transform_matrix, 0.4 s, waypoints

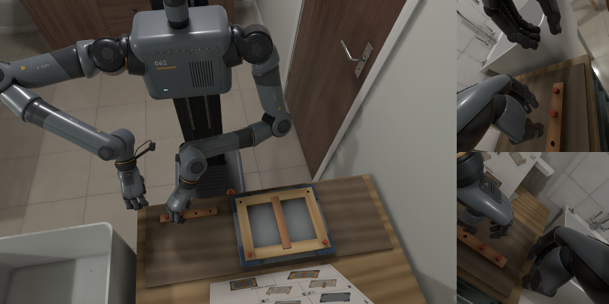R 401 -200 155, 1 0 -100, 100 4 1, 27, tips 17 25 123, 26 69 125, 6 68 125, -15 69 121. L 440 -75 92, 12 10 -99, -67 74 0, 27, tips 17 -25 123, 26 -69 124, 6 -69 124, -15 -69 121. Base. Camera 808 78 1065, -52 3 -85, 10 99 -3
right matrix: -0.045 0.999 0.010 0.401 0.999 0.045 0.001 -0.200 0.001 0.010 -1.000 0.155; gripper: 0.027; thumb: 0.017 0.025 0.123; index: 0.026 0.069 0.125; middle: 0.006 0.068 0.125; ring: -0.015 0.069 0.121
left matrix: -0.729 -0.673 0.121 0.440 -0.665 0.739 0.105 -0.075 -0.160 -0.004 -0.987 0.092; gripper: 0.027; thumb: 0.017 -0.025 0.123; index: 0.026 -0.069 0.124; middle: 0.006 -0.069 0.124; ring: -0.015 -0.069 0.121
base: 0.000 0.000 0.000

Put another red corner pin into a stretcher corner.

right matrix: -0.045 0.999 0.009 0.401 0.999 0.045 0.000 -0.200 -0.001 0.009 -1.000 0.155; gripper: 0.028; index: 0.025 0.068 0.125; ring: -0.014 0.069 0.121
left matrix: -0.756 -0.644 0.122 0.434 -0.637 0.765 0.093 -0.091 -0.153 -0.007 -0.988 0.065; index: 0.025 -0.068 0.124; middle: 0.006 -0.068 0.124
